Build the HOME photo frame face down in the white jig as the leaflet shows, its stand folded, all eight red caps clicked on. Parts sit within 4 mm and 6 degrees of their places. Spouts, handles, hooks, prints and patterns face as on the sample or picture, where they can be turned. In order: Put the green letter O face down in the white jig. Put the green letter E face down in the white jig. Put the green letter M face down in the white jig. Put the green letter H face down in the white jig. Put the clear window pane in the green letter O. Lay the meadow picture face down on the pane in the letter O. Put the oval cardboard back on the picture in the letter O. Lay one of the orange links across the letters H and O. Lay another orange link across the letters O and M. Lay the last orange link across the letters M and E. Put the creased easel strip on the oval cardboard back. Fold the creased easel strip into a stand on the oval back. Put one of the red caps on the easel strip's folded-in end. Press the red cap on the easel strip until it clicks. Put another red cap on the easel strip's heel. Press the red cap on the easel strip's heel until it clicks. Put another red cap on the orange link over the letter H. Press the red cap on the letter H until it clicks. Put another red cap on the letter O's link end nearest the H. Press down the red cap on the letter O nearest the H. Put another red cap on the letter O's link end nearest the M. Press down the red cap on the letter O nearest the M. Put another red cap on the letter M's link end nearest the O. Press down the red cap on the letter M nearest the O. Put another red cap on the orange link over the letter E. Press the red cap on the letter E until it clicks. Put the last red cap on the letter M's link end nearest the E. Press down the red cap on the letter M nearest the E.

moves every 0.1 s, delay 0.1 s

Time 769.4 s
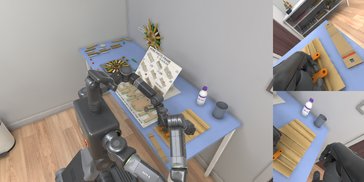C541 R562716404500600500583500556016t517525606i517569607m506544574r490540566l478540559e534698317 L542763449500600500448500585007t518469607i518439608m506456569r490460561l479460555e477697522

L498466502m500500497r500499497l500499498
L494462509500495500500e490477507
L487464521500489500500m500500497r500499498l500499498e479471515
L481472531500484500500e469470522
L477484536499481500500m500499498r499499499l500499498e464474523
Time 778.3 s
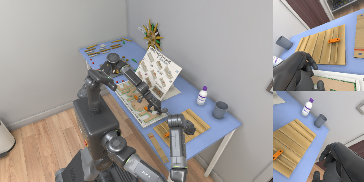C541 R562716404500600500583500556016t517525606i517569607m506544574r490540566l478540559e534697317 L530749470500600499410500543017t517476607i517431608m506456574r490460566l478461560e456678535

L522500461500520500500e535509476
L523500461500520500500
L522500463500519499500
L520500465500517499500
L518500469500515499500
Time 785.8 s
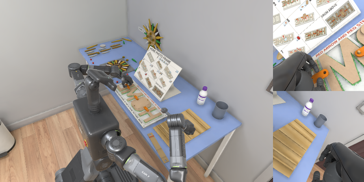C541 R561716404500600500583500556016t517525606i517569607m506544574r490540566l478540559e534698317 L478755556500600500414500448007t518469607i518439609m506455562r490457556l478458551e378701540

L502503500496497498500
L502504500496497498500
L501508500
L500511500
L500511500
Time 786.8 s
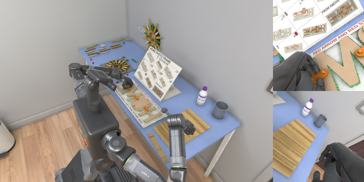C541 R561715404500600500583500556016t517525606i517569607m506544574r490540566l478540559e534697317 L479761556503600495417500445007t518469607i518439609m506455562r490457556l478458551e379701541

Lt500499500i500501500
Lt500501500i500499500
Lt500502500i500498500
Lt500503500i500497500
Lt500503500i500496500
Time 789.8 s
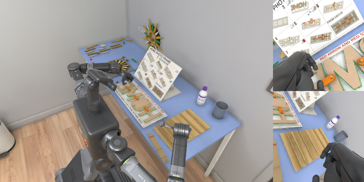C541 R556723403500600500540500592029t516517607i516577607m506544574r490540566l478540559e526700310 L479747556503600495417499445017t517475606i517431608m506456574r490460566l478461559e378701540

R493511498500470500500
R493510498500470500500
R493510498500470500500
R493509498500470500500
R494509498500470500500
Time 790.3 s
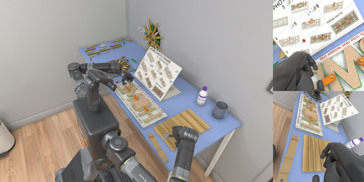C541 R552729402500600500489500599029t516517607i516577607m506544574r490540566l478540559e527701310 L479747556503600495417499445017t517475606i517431608m506456574r490460566l478461559e378701541

R494509498500470500500e512502512
R494510498500470500500
R494509499500470500500
R493509499500471500500
R494509498500471500500
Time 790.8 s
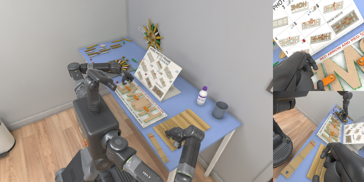C541 R549734401500600501441499581029t516517607i516577607m506544574r490540566l478540559e532703316 L479747556503600495417499445017t517475606i517431608m506456574r490460566l478461559e378700540

R493509498500470500500
R493510498499470500500
R493510498499471500500e513503518
R493510498500471500500
R493510498500470500500
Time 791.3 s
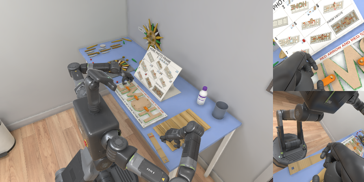C541 R545739400500600500409500541029t516517607i516577607m506544574r490540566l478540559e539707324 L479747556503600495417499445017t517475606i517431608m506456574r490460566l478461559e378700541

R492511498500470500500
R491512497500471500500
R491512497500472500500
R492511498500474500500e507501514
R492510498500477500500e506495511
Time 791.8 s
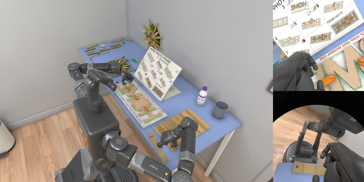C541 R541745399500600500400500491029t516517607i516577607m506544574r490540566l478540559e544710333 L479747556503600495417499445017t517475606i517431608m506456574r490460566l478461559e378701541

R493509498500480499500e505492508
R494509498500484500500e504492507
R495507498500487500500e503492505
R497504498500492500500e502493504
Re501497502
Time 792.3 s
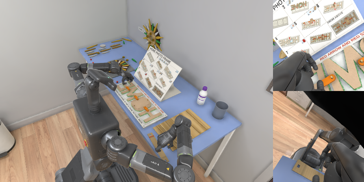C541 R538749398500600500408500461029t516517607i516577607m506544574r490540566l478540559e546707337 L479747556503600495417499445017t517475606i517431608m506456574r490460566l478461559e378700540

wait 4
R501500499
hold
hold
R501499499
hold
R500499499
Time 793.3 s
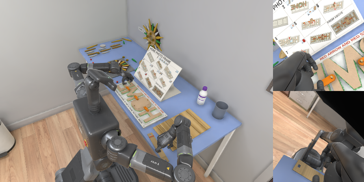C541 R538750398500600500408500460029t516517607i516577607m506544574r490540566l478540559e546706337 L479747556503600495417499445017t517475606i517431608m506456574r490460566l478461559e378701541

R500505499
R500514499e500499500
R500523499499500501500
R500528500
R500529500500501501500e500507502
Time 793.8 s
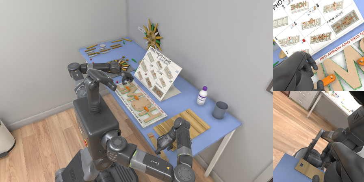C541 R538756398499600499408499460029t516517607i516577607m506544574r490540566l478540559e546706337 L479747556503600495417499445017t517475606i517431608m506456574r490460566l478461559e379701541

R500527499e499507500
R500521499
R499516500
R500510500
hold
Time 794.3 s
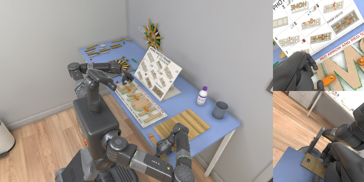C541 R538768398499600500408499461029t516517607i516577607m506544574r490540566l478540559e546710338 L479747556503600495417499445017t517475606i517431608m506456574r490460566l478461559e378700540

hold
hold
Rt501505500i500495500
hold
Ri501495500
Rt501503500i501495500
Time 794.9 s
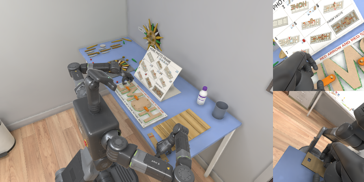C541 R538768398499600500408499461023t516521606i517573607m506544574r490540566l478540559e546711338 L479747556503600495417499445017t517475606i517431608m506456574r490460566l478461559e378700541

Ri501495500
Ri500495500
Rt500498500i500499500
Rt499501499i500497499m500500498r500500498l501500499
Rt500502499m500500497r500500497l501500497
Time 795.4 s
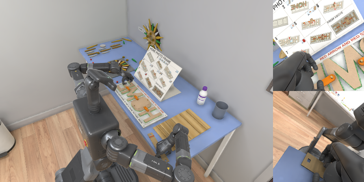C541 R538768398499600500408499461021t517521607i517569608m506544574r490540566l478540559e546711338 L479747556503600495417499445017t517475606i517431608m506456574r490460566l478461559e378700541

Rt500505499i501496499m500500497
R500495499i501495499m500500497r500500497l500500498
R500487499t500505498i501494498m500500497r500500497l500500498
R500475499t500506498i501493497m500500497l500500498
R500466500m500500497r500500497l500501498
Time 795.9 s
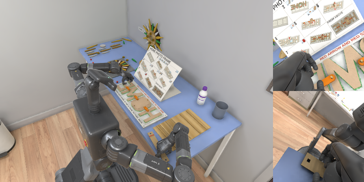C541 R538765398499600500408499461020t517522607i517570608m506544569r490540561l479540555e546710337 L479747556503600495417499445017t517475606i517431608m506456574r490460566l478461559e378700541

R498460506500502499500
R494456517500506499500m500500497r500501497l500501498e506483511
R489462531501511499500e509484519
R485475544502516500500e510490526
R482489551502519500500m500501498r499501499l500501498e510497530
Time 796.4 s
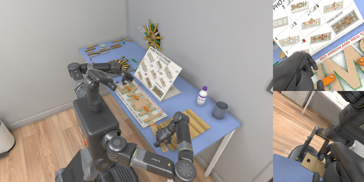C541 R535746407501600501404501471020t517522607i517570608m506544565r491541558l478541552e548703341 L479747556503600495417499445017t517475606i517431608m506456574r490460566l478461559e378701541

R481496554502520500500e510499534
R481500553502521500500e508500533
R481501553502521500500r500501499
R481500552502521499500
R481501551502521499500
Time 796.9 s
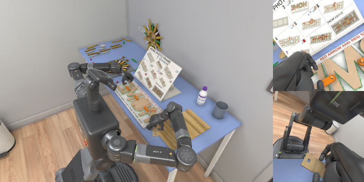C541 R525744434501600502400501506020t517522607i517570608m506545563r490542556l478542551e553702357 L479747556503600495417499445017t517475606i517431608m506456574r490460566l478461559e378700540

R482500551503521499500e503497531
R482500551503521499500e501495532
R482500550503521499500e500494532
R482500550503521499500e498494534
R482501551503521499500e496493538
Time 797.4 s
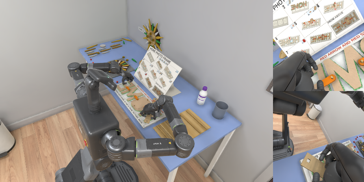C541 R516744460504600504409502541020t517522607i517570608m506545563r490542556l478542551e554700374 L479747557503600495417499445017t517475606i517431608m506456574r490460566l478461559e378700541

R482499552503521499500e494490539
R482500553502521499500e492488540
R481500553503521499500
R481501553503521499500
R482502551503520499500
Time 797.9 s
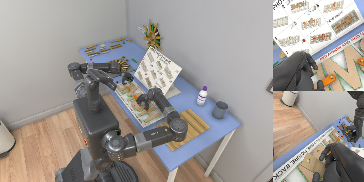C541 R507744487507600505429501570020t517522607i517570608m506545563r490542556l478542551e550695394 L479747557503600495417499445017t517475606i517431608m506456574r490460566l478461559e379700541

R484506546502518499500e481489541
R487513538502515499500
R491519526502510499500
R496523512
R500519502
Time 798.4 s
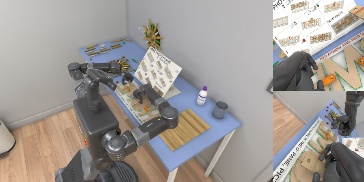C541 R500750506509600505449501586020t517522607i517570608m506545563r490542556l478542551e542693412 L479747557503600495417499445017t517475606i517431608m506456574r490460566l478461559e379700541

hold
R501502498
hold
hold
R499501500501501501500
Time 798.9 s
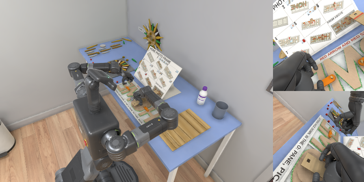C541 R500754506509599505449500586020t517522607i517570608m506545563r490542556l478542551e542695413 L479747556503600495417499445017t517475606i517431608m506456574r490460566l478461559e379700541

R498504500501502503500
R498508499
R499511499
R499510499
R500507499
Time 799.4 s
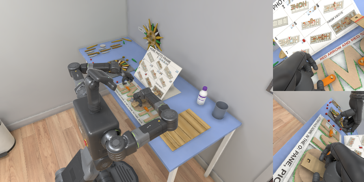C541 R499758506506600506450498587020t517522607i517570608m506545563r490542556l478542551e542698413 L479747556503600495417499445017t517475606i517431608m506456574r490460566l478461559e379700541

R500503499
hold
hold
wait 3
R500498498
hold
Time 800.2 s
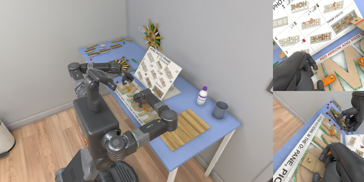C541 R499760506506600506450498587020t517522607i517570608m506545563r490542556l478542551e542699413 L479747556503600495417499445017t517475606i517431608m506456574r490460566l478461559e379700541

hold
hold
Rt500503499i500496499
Rt499500500i500499500
Rt500499500i500501500
Rt500498500i500502500
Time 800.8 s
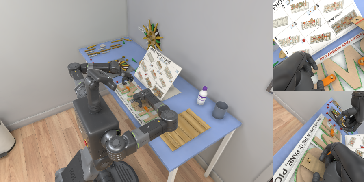C541 R499759506506600506450498587020t517522607i517570608m506545563r490542556l478542551e542699413 L479747556503600495417499445017t517475606i517431608m506456574r490460566l478461559e379700541

Rt500497500i500503500
Rt499493501i499508500m500499505r500500503l500498504
Rt499495500i499507499m500499506r500499504l500499503
Rm500500506r500498507l501498506
Rt500500499m500500506l500500503
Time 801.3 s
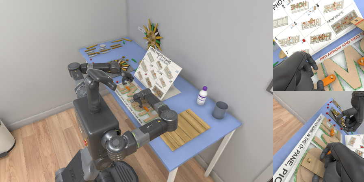C541 R499759506506600506450498587030t516516608i516577608m506544567r490542559l478541553e542699413 L479747556503600495417499445017t517475606i517431608m506456574r490460566l478461559e379700541

Rm500500505r500499505l500500503
Rr500500502l500500502
Rm500500502r500500502
R499495499
R499490499l501500501e499492501
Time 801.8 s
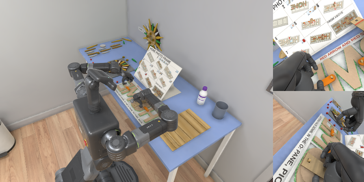C541 R499759506506600506450498587031t516516607i516578607m506544574r490540565l478540558e542699413 L479747556503600495417499445017t517475606i517431608m506456574r490460566l478461559e379700541

R500482499e499489501
R500476499l500499501e499485500
R500474498l500499501
R500475498
R500483498
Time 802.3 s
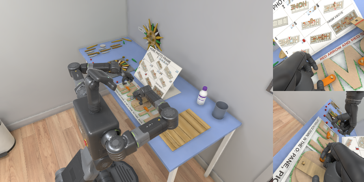C541 R499751506507600506450498587031t516516607i516578607m506544574r490540566l478539559e542694413 L479747557503600495417499445017t517475606i517431608m506456574r490460566l478461559e379700541

R500490499
hold
hold
hold
Rt504502501i500503502m500500501
R499499499t527515504i500518507m499499515r500499505l500500501
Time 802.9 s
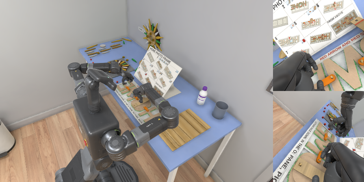C541 R499747506506600506450498587031t516516607i516579607m506544574r490540566l479539560e542692412 L479747556503600495417499445017t517475606i517431608m506456574r490460566l478461559e379700541

Rt547535497i502538506m497529545r498509535l500500514
Rt547554483i505553491m497582543r493552553l492522540
Rt524562469i509539487m499601512r492596529l483565536
Rt496555468i509521488m501573484r495587499l479576511
Rt485534480i506509492m501529483r500547482l488556487
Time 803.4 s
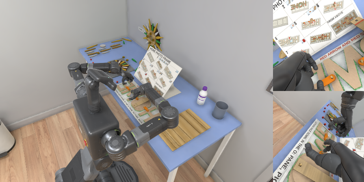C541 R499747506506600506450498587040t573580588i523636604m503633618r482613619l466582605e542692412 L479747556503600495417499445017t517475606i517431608m506456574r490460566l478461559e379700541

Rt488512494i503503496m500506495l497521488
Rt496496508i502494506m500475515r501494504l500504497
Rt492489514i502482516m501420512r503446517l503477513
Rt484483517i502476518m501398472r506406490l513435507
Rt476484512m501427444r506416449l518424473
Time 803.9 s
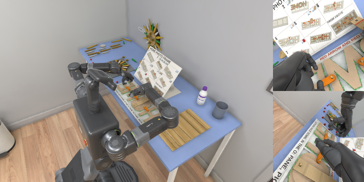C541 R499747506506600506450498587000t555594586i528629611m505588626r485601621l462602600e542692412 L479747556503600495417499445017t517475606i517431608m506456574r490460566l478461559e379700541

Rt482488506i501489506m500474451r504458443l512450451
Rt490496499i500492504r501493468l507485463
Rt497497499m500500493l502500485
Rt500497501m500501495r500501495l501501495
R502498494501500499500t500497501 L504498496501503499500t499506500i499494500
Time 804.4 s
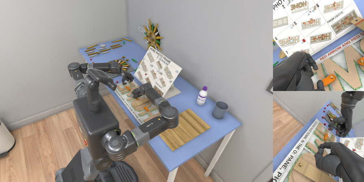C541 R499747506506600506450498587000t533580593i529611621m505539567r490536563l478537557e542692412 L479747556503600495417499445017t517475606i517431608m506456574r490460566l478461559e379700541

R505497485502500496500r500501497 L511498492501509499500t499509501i499491500
R509496474503499494500t499500500 L520497488502515499500
R512495467504499492500 L525497485502519500500
R513500465504499492500e511486470 L530497482503523500500
R511509469504500492500e509491474 L533497481503527499500
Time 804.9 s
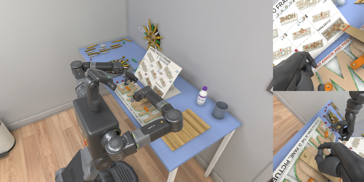C541 R503745496515598511449499586000t533578594i529610621m505540564r490538559l478538555e546689404 L487746552502600496407501464030t516484607i516422608m506456574r490460566l478461559e384698543

R508518477502500494500e506504485 L534497481504529498500
R504523488e504511494 L533498481503530499500
R501522496 L533497480503530499500
R500517499 L533497481504530499500
R499510499 L533497480504530498500
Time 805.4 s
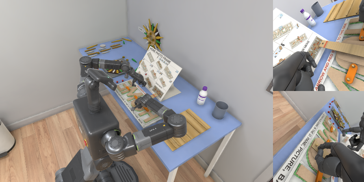C541 R506755489522597513449500586000t533578594i529610621m505540564r490538559l478538555e549690397 L504745543503600501401503514030t516484607i516422608m506456574r490460566l478461559e400691547

L533497480504531499500
L533497480504530499500
R500501499 L533497481504529499500
Ri501498500 L531497481503528499500
L529497482503525499500e543502494
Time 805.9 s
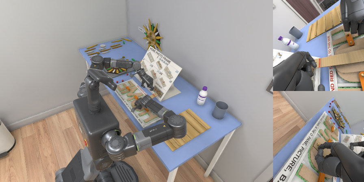C541 R506756489521597514449499586000t533578594i528611621m505540564r490538559l478538555e549692397 L521744534506600505421502562030t516484607i516422608m506456574r490460566l478461559e422690548

Ri501498501 L525497485502521499500e538502493
Ri501497501 L521497487502518499500e533501492
L516498489502514499500
L513497491502511499500
Ri500497501 L507499494501507500500
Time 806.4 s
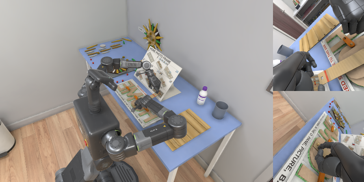C541 R506756489521597514449499586000t533578594i529610621m505540564r490538559l478538555e549692397 L533744527509599506445500584030t516484607i516422608m506456574r490460566l478461559e440691545

Ri500497502 L504498497
R500501498i500496502
Ri500497502
hold
Ri501497501
hold
hold
Ri501498500
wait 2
Ri501497501
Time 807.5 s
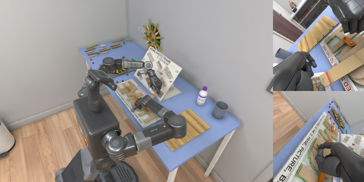C541 R506756489521597514449499586000t533578594i529610621m505540564r490538559l478538555e549692397 L534744526509599506449500586030t516484607i516422608m506456574r490460566l478461559e444692544

L499504498501500499500
L498513497501500498500
L497520498501500498500
L498522498501500498500
L500520499
L501516499e503504499
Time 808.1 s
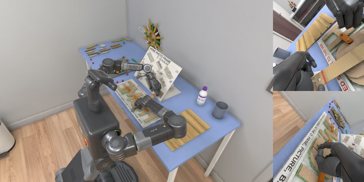C541 R506756489521597514449499586000t533578594i529610621m505540564r490538559l478538555e549692397 L534751526512599507449500586030t516484607i516422608m506456574r490460566l478461559e442695545

L501509499e503501499
Ri501496502 L500503499
Ri500496502
hold
hold
